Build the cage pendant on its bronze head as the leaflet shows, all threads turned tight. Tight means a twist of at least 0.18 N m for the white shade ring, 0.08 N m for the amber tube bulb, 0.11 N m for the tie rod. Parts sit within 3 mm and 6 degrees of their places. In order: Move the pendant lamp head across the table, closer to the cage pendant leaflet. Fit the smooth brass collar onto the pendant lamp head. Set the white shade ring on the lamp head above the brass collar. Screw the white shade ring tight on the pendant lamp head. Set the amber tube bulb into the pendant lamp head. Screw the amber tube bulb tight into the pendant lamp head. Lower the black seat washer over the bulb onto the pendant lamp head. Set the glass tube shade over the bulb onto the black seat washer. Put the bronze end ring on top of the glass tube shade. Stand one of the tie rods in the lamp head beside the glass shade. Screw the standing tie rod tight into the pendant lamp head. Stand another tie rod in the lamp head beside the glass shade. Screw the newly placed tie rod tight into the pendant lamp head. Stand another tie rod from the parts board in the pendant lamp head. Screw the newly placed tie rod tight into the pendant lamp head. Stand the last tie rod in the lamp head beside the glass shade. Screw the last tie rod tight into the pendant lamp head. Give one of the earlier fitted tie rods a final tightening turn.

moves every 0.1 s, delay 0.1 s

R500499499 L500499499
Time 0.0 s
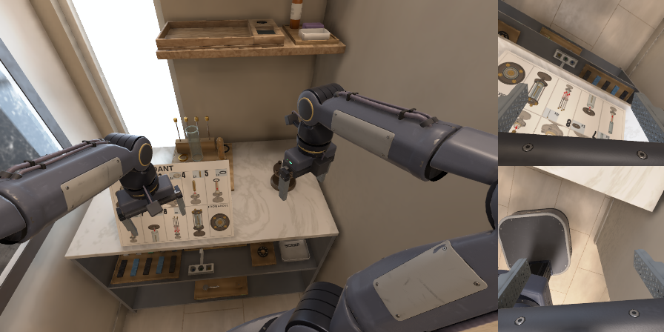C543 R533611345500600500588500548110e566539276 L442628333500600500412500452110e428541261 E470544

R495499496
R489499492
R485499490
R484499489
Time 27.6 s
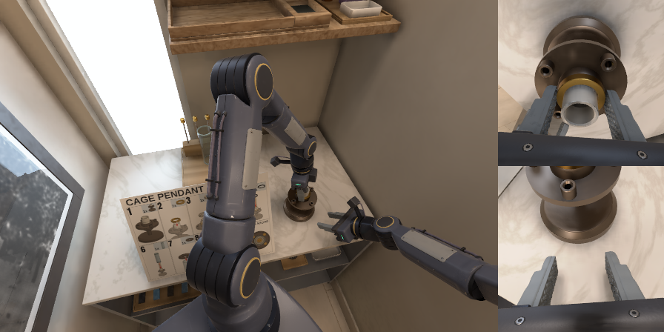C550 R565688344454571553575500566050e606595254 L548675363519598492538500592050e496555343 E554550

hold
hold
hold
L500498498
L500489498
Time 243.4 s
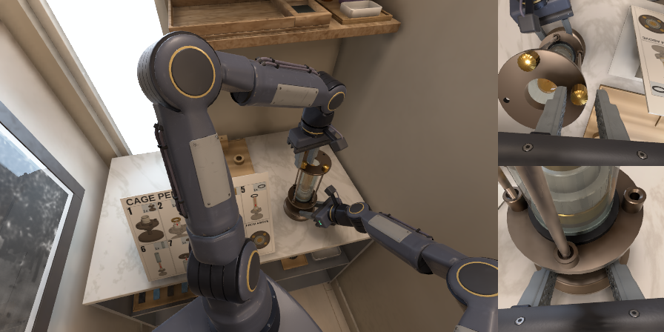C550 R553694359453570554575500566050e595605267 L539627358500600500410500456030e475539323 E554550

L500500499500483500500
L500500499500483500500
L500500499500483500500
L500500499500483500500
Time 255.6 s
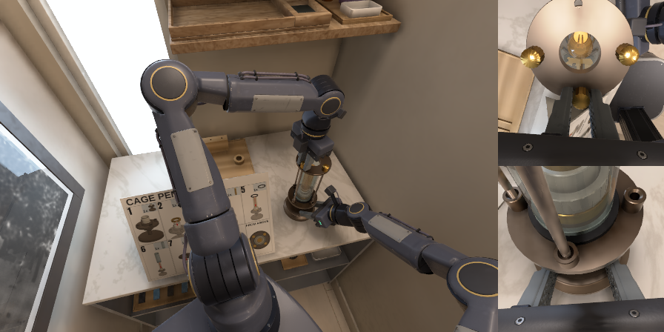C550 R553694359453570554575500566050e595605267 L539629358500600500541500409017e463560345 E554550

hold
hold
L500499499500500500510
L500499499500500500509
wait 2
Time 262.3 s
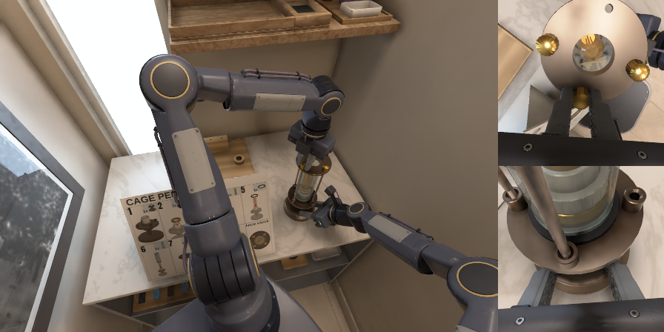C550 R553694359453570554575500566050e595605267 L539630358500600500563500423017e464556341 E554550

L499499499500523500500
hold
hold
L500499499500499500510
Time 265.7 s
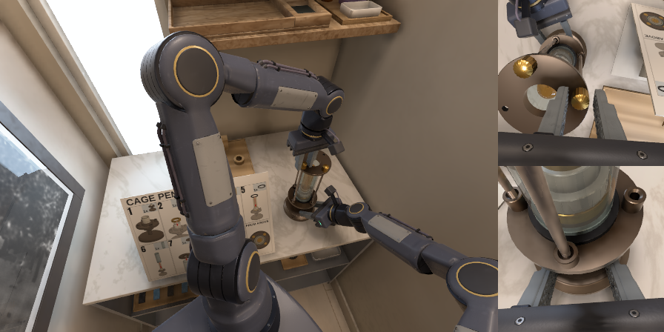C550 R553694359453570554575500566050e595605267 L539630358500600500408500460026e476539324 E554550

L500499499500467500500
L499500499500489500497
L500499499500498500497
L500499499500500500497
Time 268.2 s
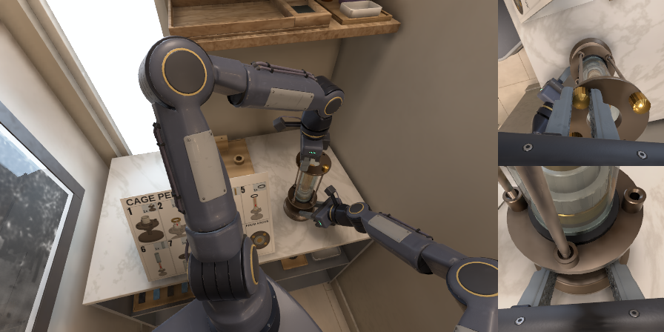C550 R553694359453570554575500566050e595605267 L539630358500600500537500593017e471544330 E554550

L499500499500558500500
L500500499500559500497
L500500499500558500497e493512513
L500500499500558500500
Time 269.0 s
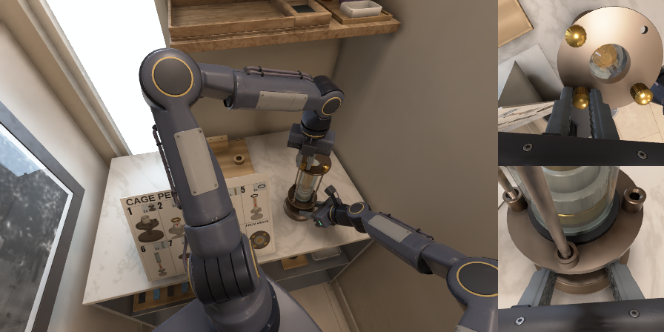C550 R553694359453570554575500566050e595605267 L539630358500600500584500446017e465554340 E554550

L500500499500553500500e493519516
L500499499500534500500
hold
hold
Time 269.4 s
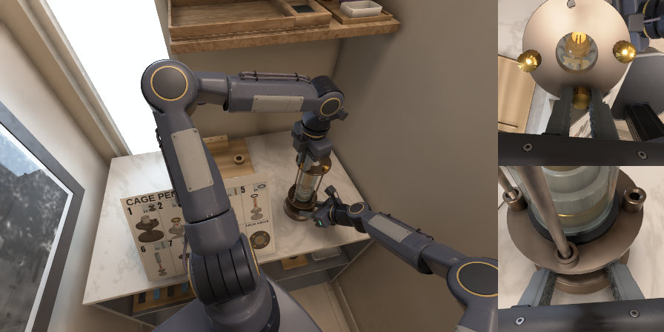C550 R553694359453570554575500566050e595605267 L539630358499600500538500407017e463559344 E554550

hold
L500499499500500500497
L500499499500500500509
hold
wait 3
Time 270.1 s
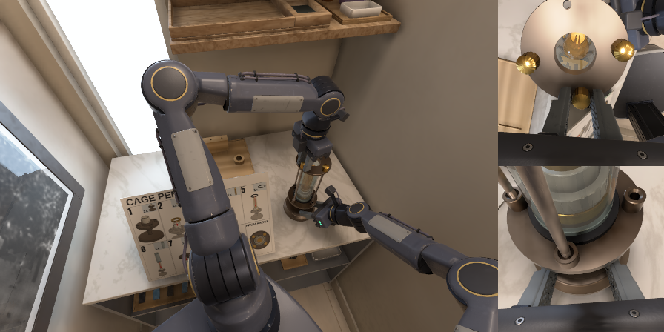C550 R553694359453570554575500566050e595605267 L539630358500600500537500407026e463560345 E554550

hold
L499500498500496500500
L499500498500476500500
L500499499500454500500
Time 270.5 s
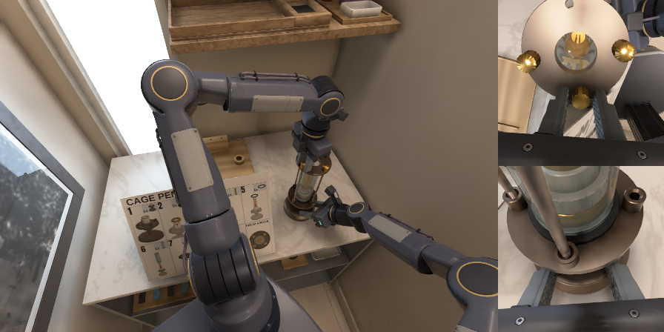C550 R553694359453570554575500566050e595605267 L539630358499600500551500414026e464558343 E554550

L500499499500444500500
L500499499500443500500e507484486
L500499499501443500500
L500499499501443500500
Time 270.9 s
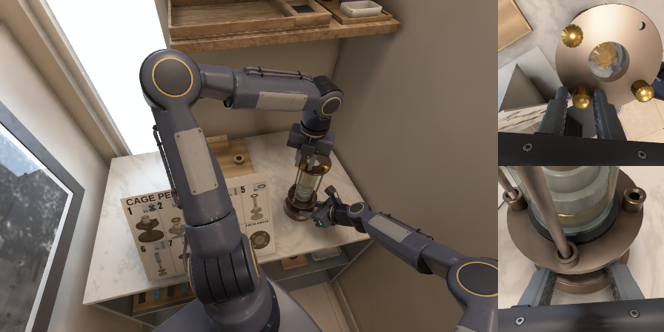C550 R553694359453570554575500566050e595605267 L539630358500600499596500471026e466552338 E554550

L500499499500441500500e507489489
L500499499500441500500
L500499499500442500500
L499499498500442500500
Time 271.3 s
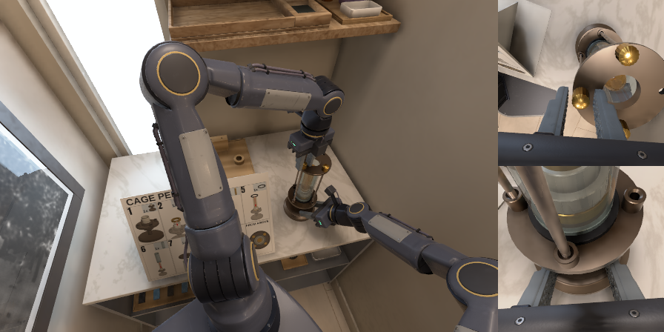C550 R553694359453570554575500566050e595605267 L539630358500600500583500555026e469547333 E554550

L499499499500442500500e505494494
L500499499500442500500
L500500499500442500500
L500499499500443500500
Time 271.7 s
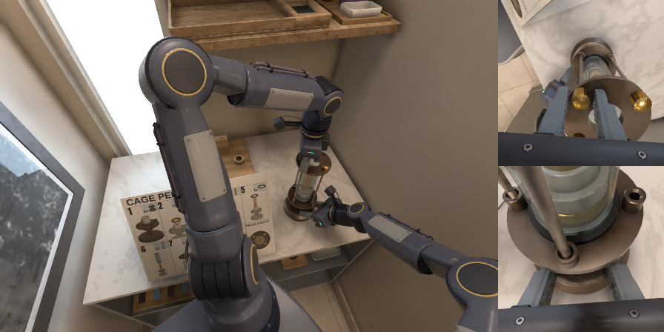C550 R553694359453570554575500566050e595605267 L539630358500600500510500599026e472543329 E554550

L500499499500442501500
L500499499500442501500e503498498
L500499499500442500500
L499500499500442500500
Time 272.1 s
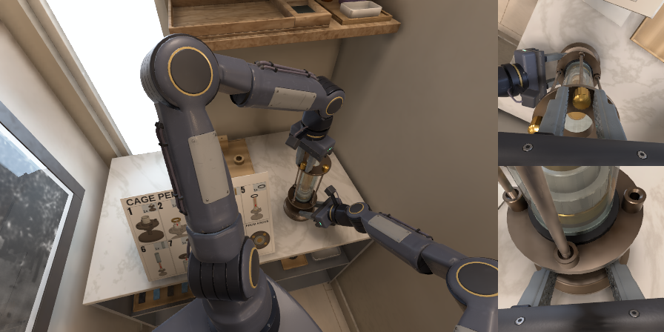C550 R553694359453570554575500566050e595605267 L539630358500600500423500564026e474541326 E554550

L500500499500442500500
L500499499501442500500
L500499499501441500500
L500499499500443500500e501500499
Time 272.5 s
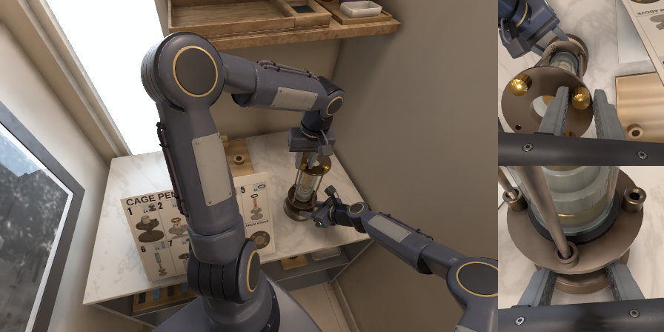C550 R553694359453570554575500566050e595605267 L539630358500600500402500481026e476540324 E554550

L500499499500443500500
L499500499500446500492
L500499499500466500500
L500499499500488500500
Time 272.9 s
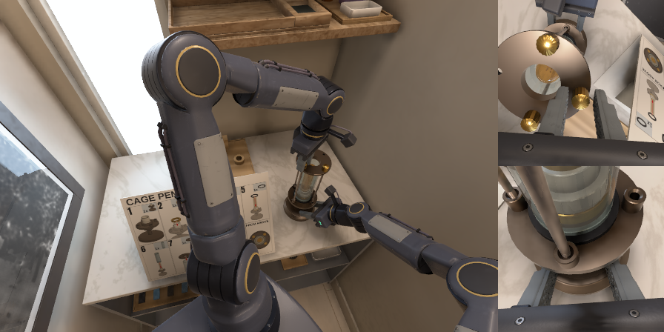C550 R553694359453570554575500566050e595605267 L539630358500600500436500423026e477539324 E554550

hold
L500500498500500500492
hold
L500499499500504500500
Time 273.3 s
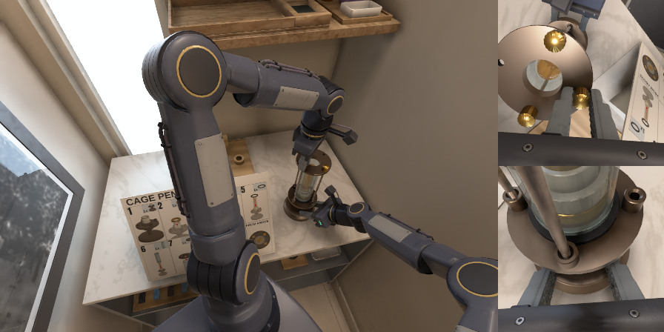C550 R553694359453570554575500566050e595605267 L539630358500600500440499420017e477539323 E554550

L500499499500524500500
L500499499500546500493
L500499499500556500500
L500499499500557499500
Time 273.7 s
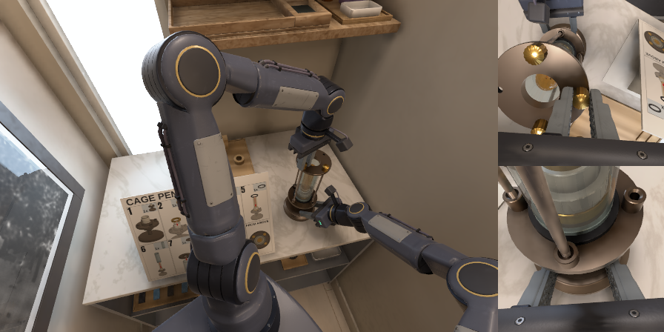C550 R553694359453570554575500566050e595605267 L539630358499600500406499465016e476540324 E554550

L500499499500557499500e495503505
L500499499500558500500
L499499499500558500500
L500499499500557500500
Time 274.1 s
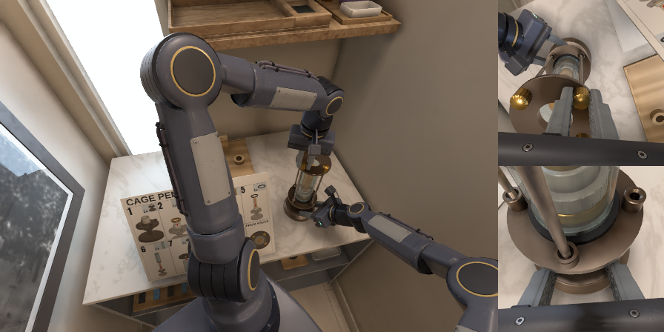C550 R553694359453570554575500566050e595605267 L539630358500600500412500548017e475541326 E554550

L500499498500558500500
L500499499500557500500e495505507
L500499499500556500500
L500499499500556500500
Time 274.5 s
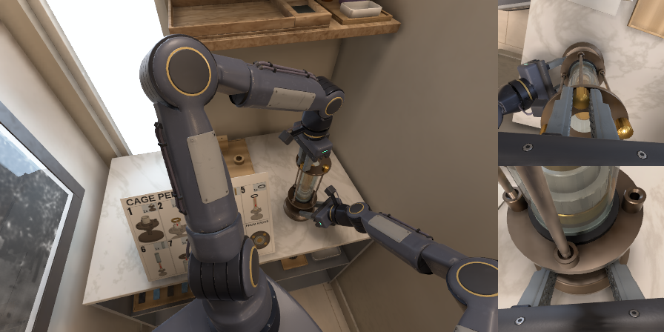C550 R553694359453570554575500566050e595605267 L539630358500600500479500598016e473543328 E554550

L500499499500558500500
L500499499500557500500e494507508
L500499499500558500500
L499499499500557500500
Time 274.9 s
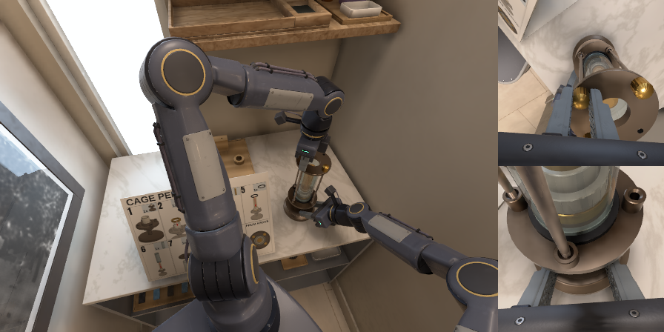C550 R553694359453570554575500566050e595605267 L539630358500600500552500585016e471544330 E554550

L500499498500558500500e493509510
L500499498500556500500
L500499499500550500500
L500499499500542500500
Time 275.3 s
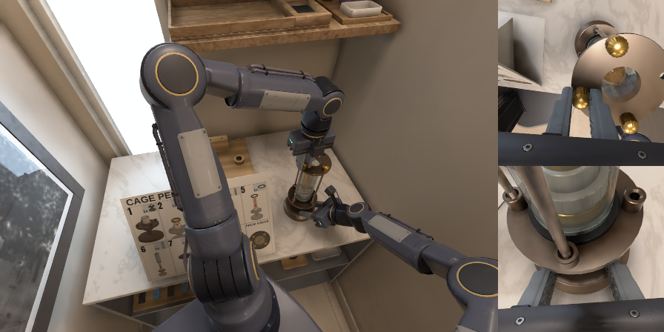C550 R553694359453570554575500566050e595605267 L539630358500600500598500518016e469548334 E554550

L500499499500535500500e495510510
L499499499500531500500
L499499499500530500500
L500499498500529500500
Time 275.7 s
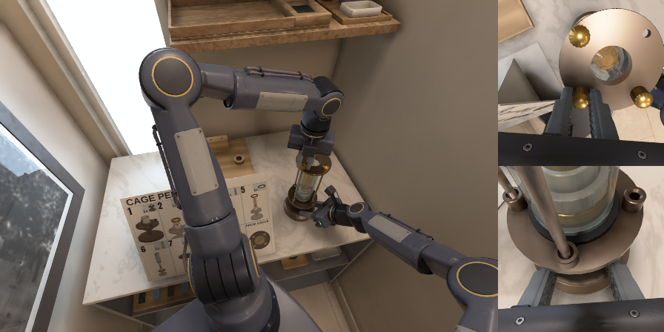C550 R553694359453570554575500566050e595605267 L539630358500600500594500466016e466551337 E554550

L500499498500529500500
L500499499500529500500
L500499499500528500500
L500499499500528500500e496512510
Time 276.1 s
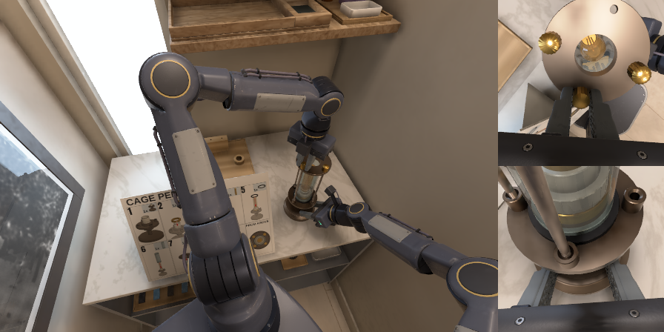C550 R553694359453570554575500566050e595605267 L539630358500600500568500427017e465555341 E554550

L500500499500529500500
L500500499500528500500
L500500498500518500500
hold
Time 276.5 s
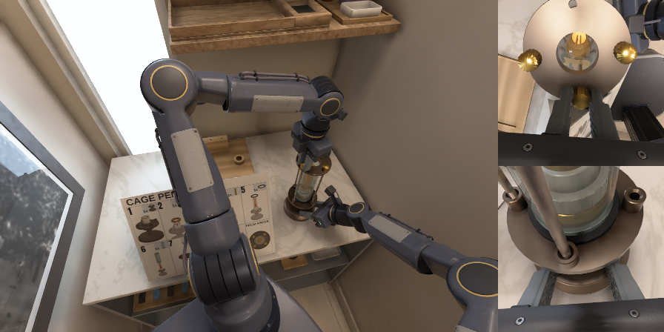C550 R553694359453570554575500566050e595605267 L539630358500600500538500407017e463559344 E554550

hold
L500500499500500500513
hold
hold
hold
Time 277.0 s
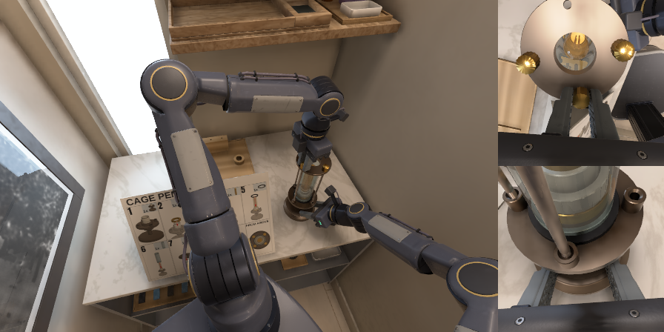C550 R553694359453570554575500566050e595605267 L539630358500600500537500407019e463559344 E554550

hold
hold
L499497499
L499488498
L497480500500499500500
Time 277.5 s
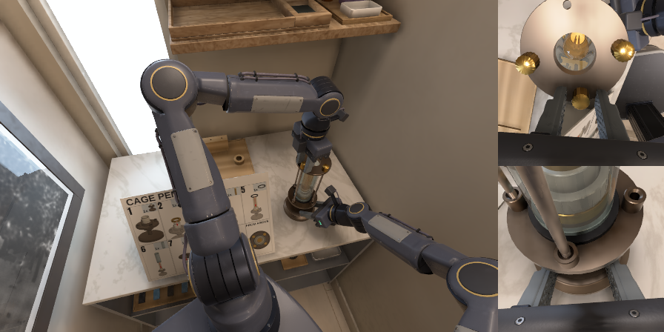C550 R553694359453570554575500566050e595605267 L539630358500600500537500407030e463559344 E554550

L486481511503491498500
L472486522506481496503
L461496529508475495500e474484467
L457504532510473495500e477487468
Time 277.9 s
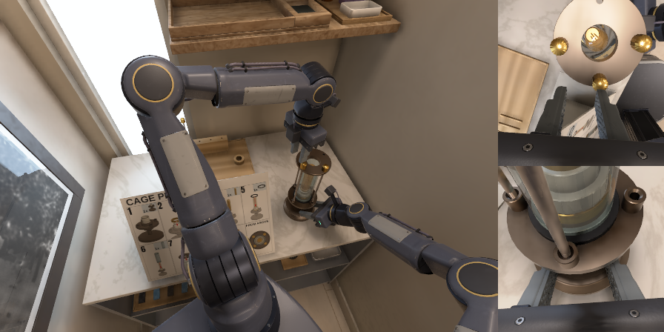C550 R553694359453570554575500566050e595605267 L533623363503600505550503413030e458553336 E554550

L455507534511471496500
L456507533510472496500
L453508535511471497500
L454508534511472497500
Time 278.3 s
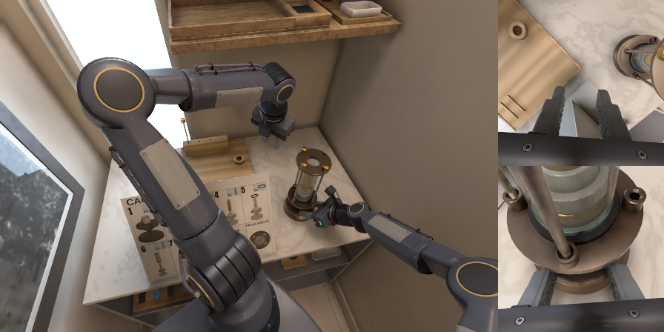C550 R553694359453570554575500566050e595605267 L514625379505598521582508443033e449548323 E554550

L455508533511472498500
L453507533512472498500
L453507533512472499500
L454507532512473500500
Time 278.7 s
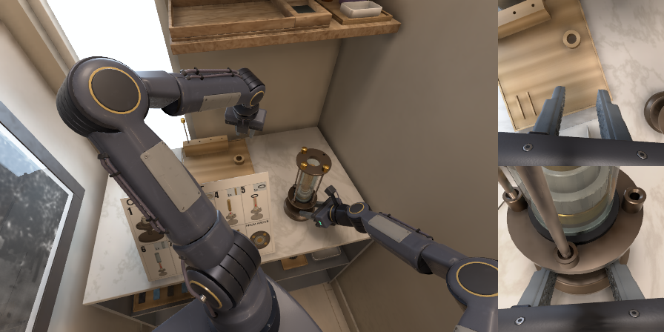C550 R553694359453570554575500566050e596605267 L494629394496593537598511484033e449545317 E554550

L454506532512473500500e501505511
L453506531512473501500e496511515
L453507530512473502500e494515520
L454506530512474502500e494518523
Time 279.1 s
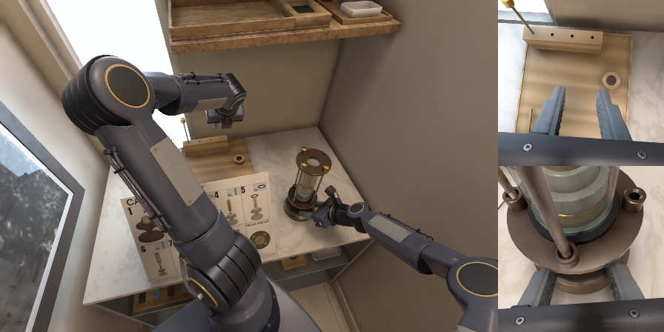C550 R553694359453570554575500566050e596605267 L471633411476584548595509531033e449549324 E554550

L453506530512474503500e493522525
L454508529511475504500e494525527
L455511529510477504500e495528529
L457512528510480504500e495530528
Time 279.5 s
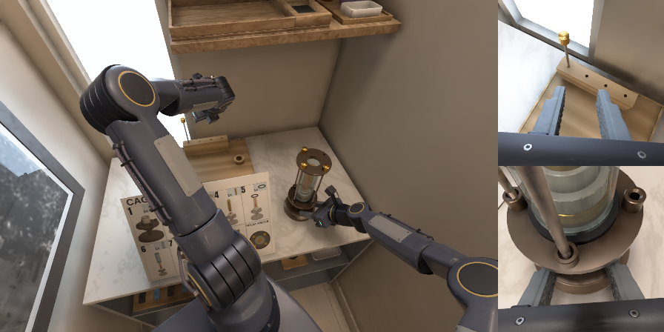C550 R553694359453570554575500566050e596605267 L454636422457576549579505562033e447556331 E554550

L467514521507486503500
L479513514503493502500
L491507507
hold
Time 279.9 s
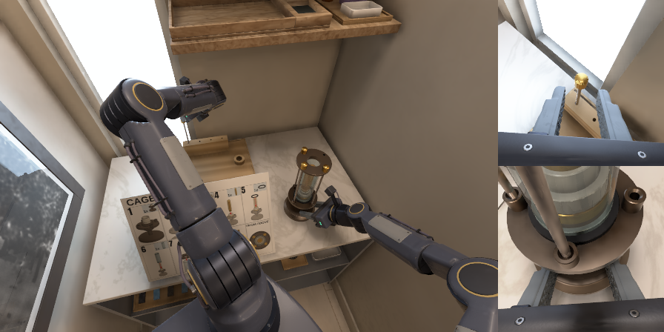C550 R553694359453570554575500566050e596605267 L439642433445570545563500577033e445567341 E554550

L501499499
hold
hold
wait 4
L497503502
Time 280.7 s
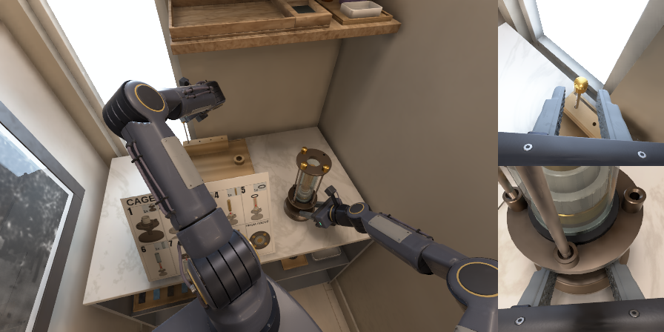C550 R553694359453570554575500566050e596605267 L439643433444570545563501577033e445568341 E554550

L494508504501500500500
L490511507
L488513508
L490511507
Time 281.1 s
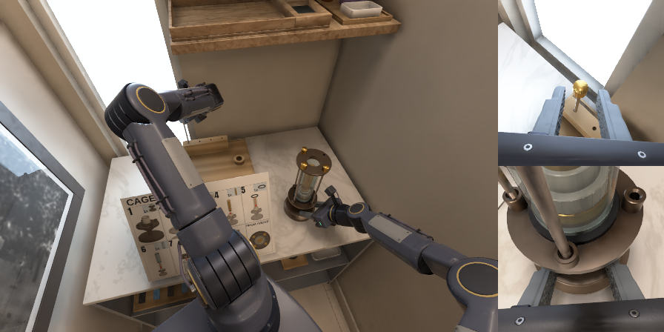C550 R553694359453570554575500566050e596605267 L436646435444569546563500577033e445570343 E554550

L493507504
L497503501
hold
L500499499
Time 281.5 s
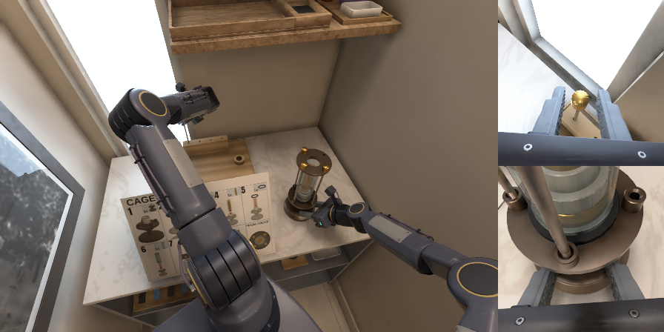C550 R553694359453570554575500566050e596605267 L433650438444569546563500577033e444574345 E554550

hold
L500499499500499500497
hold
hold
hold
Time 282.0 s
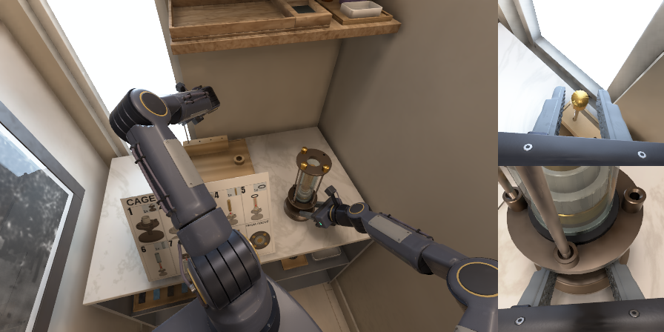C550 R553694359453570554575500566050e596605267 L433650438444569545563500578033e444574345 E554550

L500499499500501500497
hold
L500499499500500500497
hold
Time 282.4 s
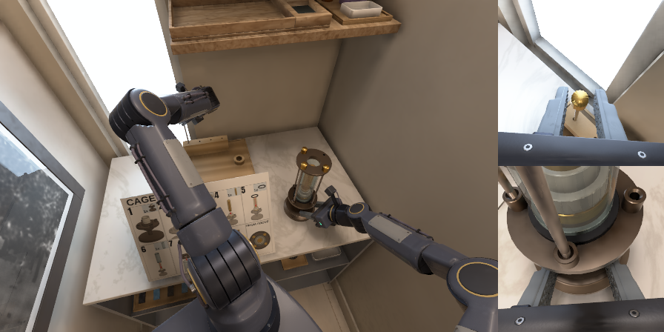C550 R553694359453570554575500566050e596605267 L433650438444569545563500577024e444574345 E554550

L500499499500500500497
hold
L499499499500500500497
hold
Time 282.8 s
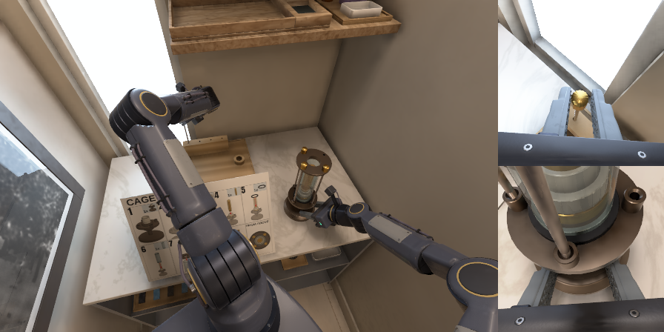C550 R553694359453570554575500566050e596605267 L433650438444569545563500578021e444574345 E554550

L500499498501500500497
hold
L500497499500500500497e497503499
L500488500
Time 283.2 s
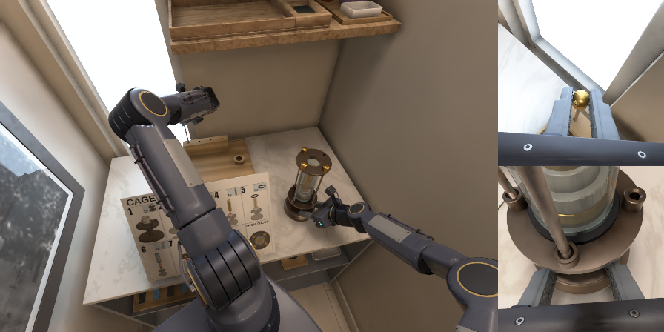C550 R553694359453570554575500566050e596605267 L433650438444569546563500578017e444574345 E554550

L499476499500499499500
L500466499
L500462498500500500500
L502462495500501500500e502483488
